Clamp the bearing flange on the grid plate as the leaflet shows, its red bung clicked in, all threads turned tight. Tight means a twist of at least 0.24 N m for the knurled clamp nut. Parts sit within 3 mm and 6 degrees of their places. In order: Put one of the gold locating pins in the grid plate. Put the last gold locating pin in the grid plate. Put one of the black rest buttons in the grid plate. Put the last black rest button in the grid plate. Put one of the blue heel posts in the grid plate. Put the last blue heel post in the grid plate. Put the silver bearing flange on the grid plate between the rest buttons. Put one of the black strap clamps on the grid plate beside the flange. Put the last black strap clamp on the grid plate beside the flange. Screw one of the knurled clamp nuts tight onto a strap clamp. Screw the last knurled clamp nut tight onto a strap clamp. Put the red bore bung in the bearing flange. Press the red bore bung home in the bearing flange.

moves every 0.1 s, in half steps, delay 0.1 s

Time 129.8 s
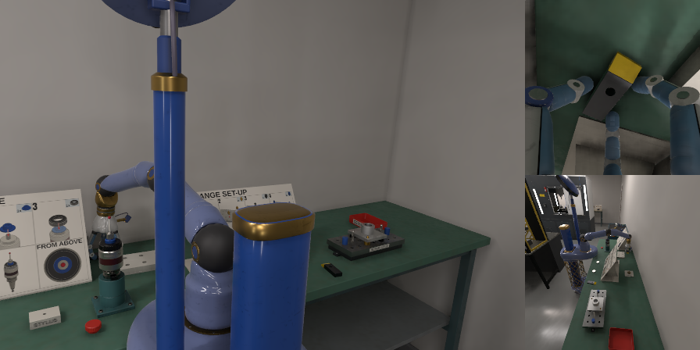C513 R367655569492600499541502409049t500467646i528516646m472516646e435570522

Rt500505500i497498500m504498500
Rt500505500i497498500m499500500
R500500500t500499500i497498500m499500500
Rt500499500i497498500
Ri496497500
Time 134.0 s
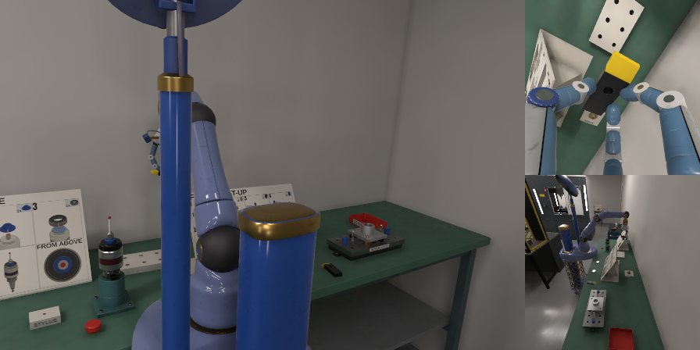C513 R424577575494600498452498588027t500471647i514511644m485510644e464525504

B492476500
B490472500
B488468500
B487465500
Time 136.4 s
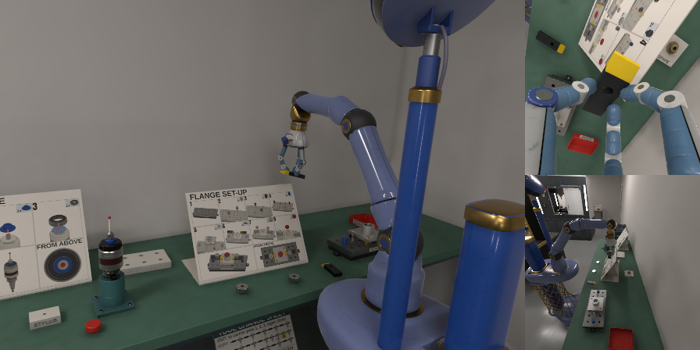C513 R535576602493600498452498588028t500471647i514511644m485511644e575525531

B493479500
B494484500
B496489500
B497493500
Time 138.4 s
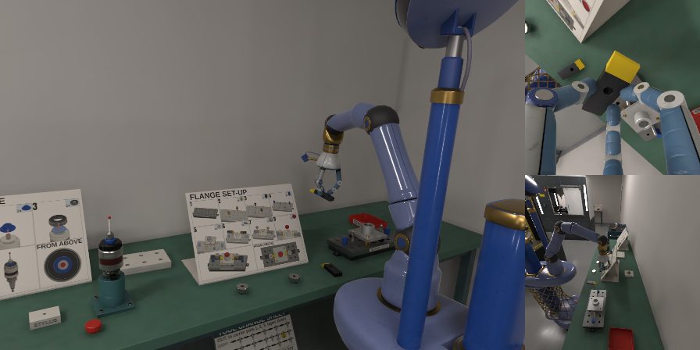C513 R567599607494600498573506568028t500471647i514511644m484511644e588522530

R557550507495592497500
R557550507495592497500
R557550507495592497500
R555552506495592497500
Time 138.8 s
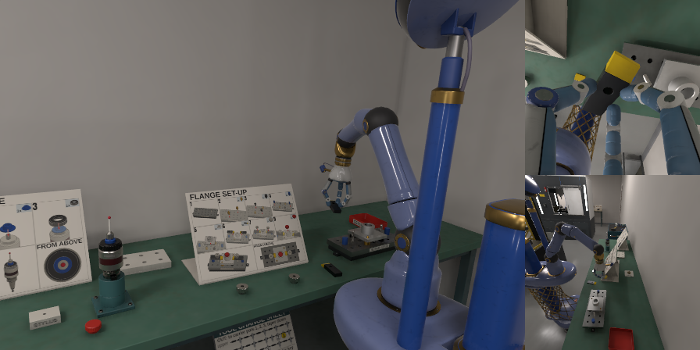C513 R580611609495600498600505504028t500471647i514511644m484511644e587524532

R556550505497590498500
R556550505497590498500
R552548507497586498500
R545546507497580498500
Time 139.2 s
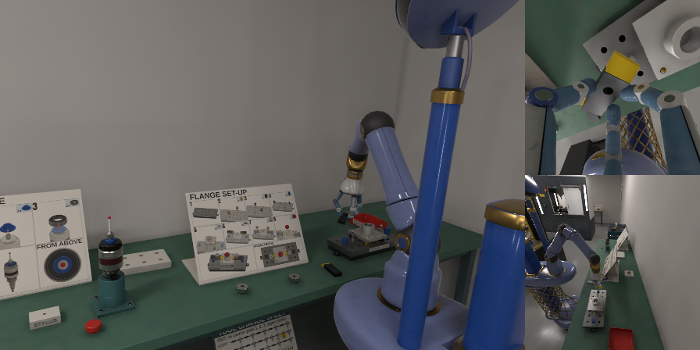C513 R592622610495600498579503439028t500471647i514511644m484511644e586527537

R528536504497562498500
R512526500498540499500
R503512499500518500500
hold
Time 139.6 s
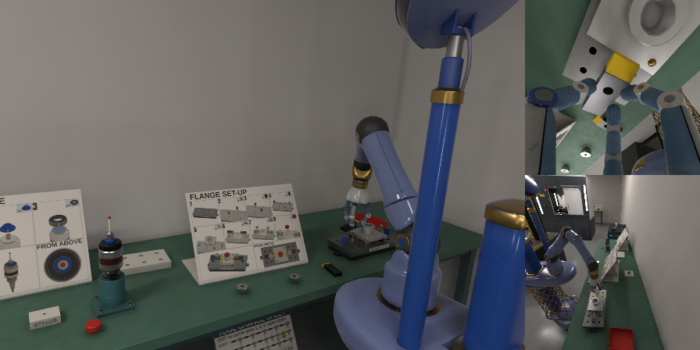C513 R596629611495600498555501416028t500471647i514511644m484511644e584530540

R501498498
hold
hold
R504500500491500504500
R510504504483500508500
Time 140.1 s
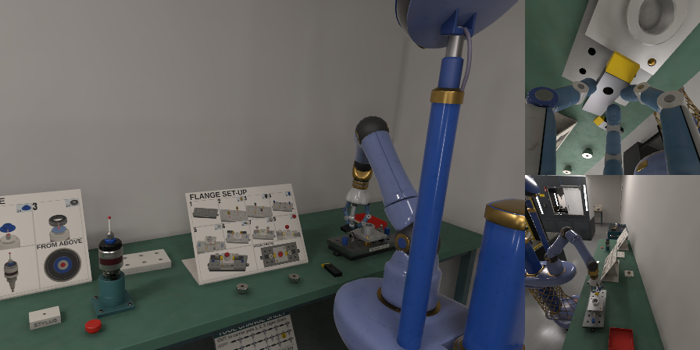C513 R596629611495600497555501416028t500471647i514511644m484511644e585531541

R508512505486500508500
R503518502
R501520498
R501522498
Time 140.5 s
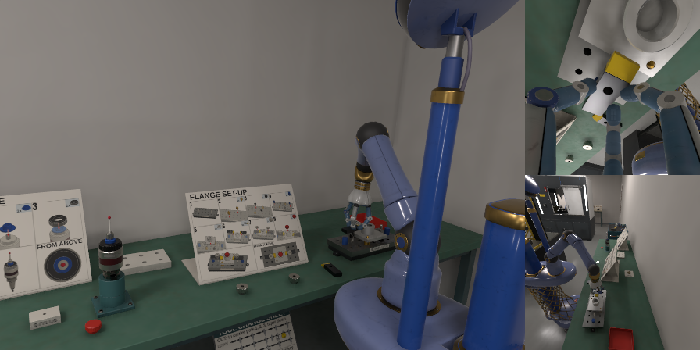C513 R597632611491599489555496416028t500471647i514511644m484511644e586536546

R500522500
R500518500500500500500
R501510498
hold
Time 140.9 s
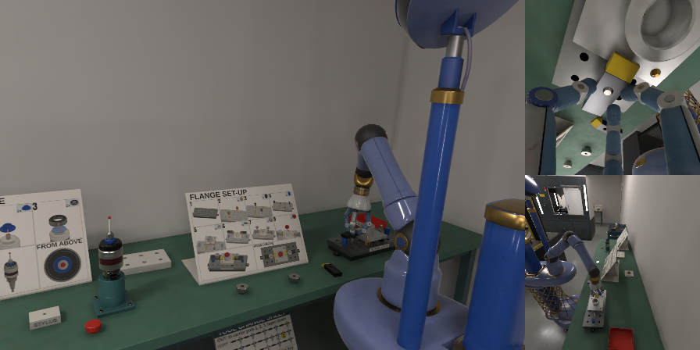C513 R597637611491599489555496417028t500471647i514511644m484511644e586537547

Rt500519493i489491493m511492494
R500500500
R500502500t500515495i492493495m508494496
Rt500505498i501497500m500497499
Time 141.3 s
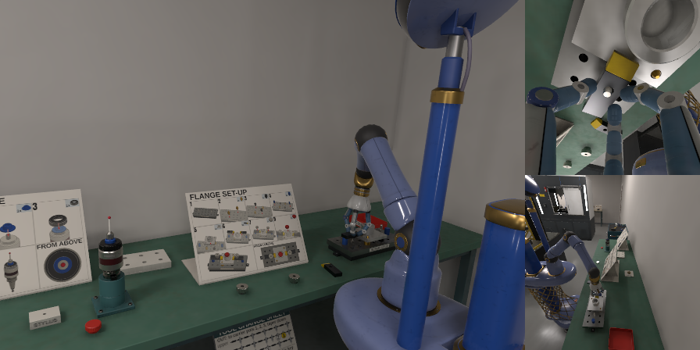C513 R597637611491599489555496417024t500471647i509511642m489512642e586537547

R501500498500498500500t500499500i506500502m495499501
Rt500498500i507500503m494500502
Rt500498500i507501503m494501502
Rt500498500i505501502m495502501
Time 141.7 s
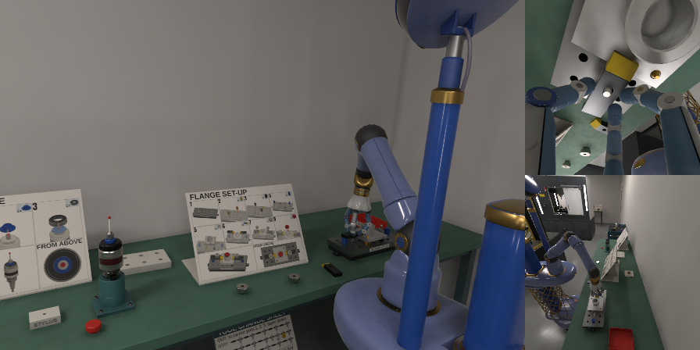C513 R597637611491599489556496417030t500468647i514512643m485511643e586537547

R500496500t500495500i509504501m492504501
R500482500i512504501m491504501
R498468499500498500500t500498500i510504502m491503502
R495468492502488501500t500502500i507502502m494502502
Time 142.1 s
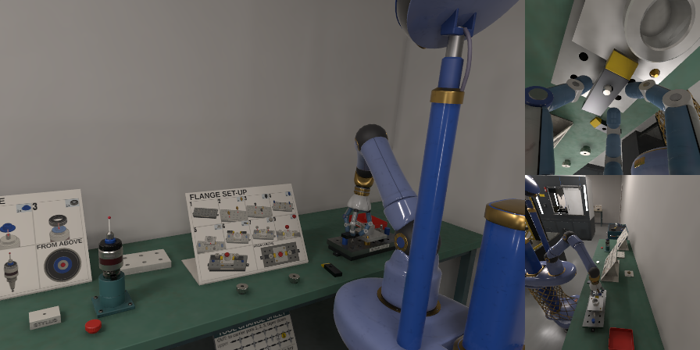C513 R597634611491599489556496417046t500464647i524515645m476515645e586536546

R490476482504474500500m496501501
R476488456506456502500i502500500
R460498432509440501500
R452510418512428500500
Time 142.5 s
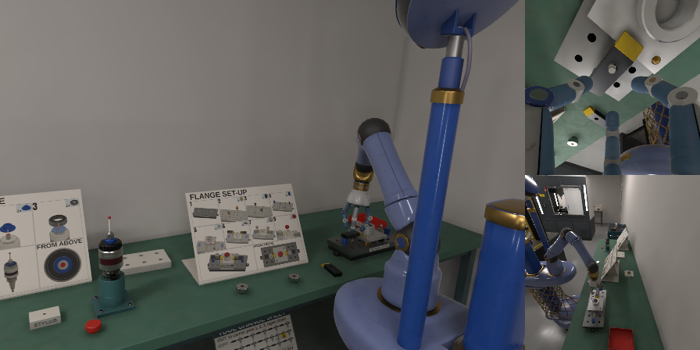C513 R593630604493599491575500434051t500466647i529517647m471516646e586527537

R448520410510422499500m499501500
R448526406508418498500
R449528409508420498500
R452528415508424498500
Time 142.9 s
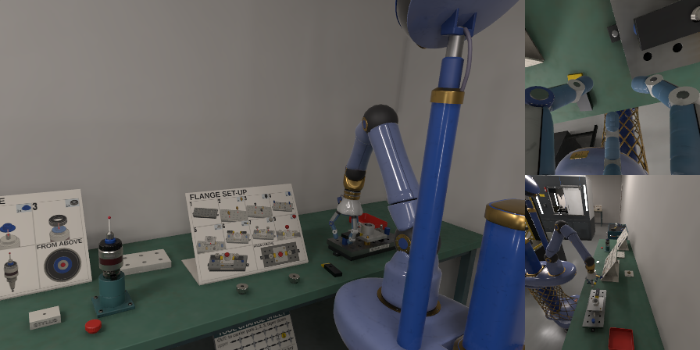C513 R582635584497600496599502489052t500466647i529517646m471517646e586519523

R456528423507430497500
R471528449504448498500
R486526477501466498500
R495518492500482500500
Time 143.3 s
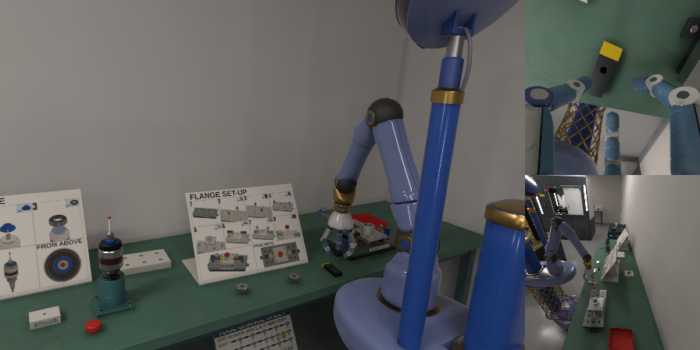C513 R574642570500600500594500535052t500466647i529517646m470517646e585517519

R499506497500494500500
hold
hold
R496516502
